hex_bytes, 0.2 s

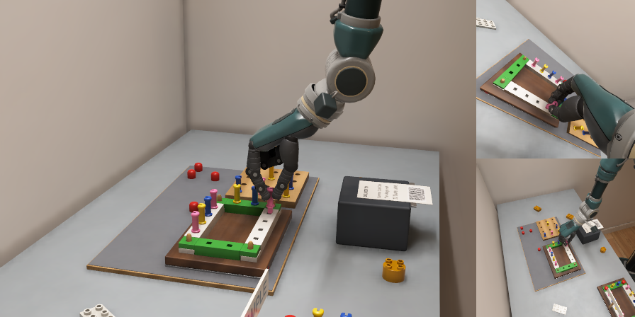R 53 361 888, -3 100 1, -96 -3 27, 0, tips 15 39 124, 23 54 125, 6 53 125, -10 43 56, -22 41 51. Base. Camera 443, 0 33 95, 100 0 0

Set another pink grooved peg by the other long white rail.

7F37FF800800800800FFF800800800800800800800800800800800800800800800800800800
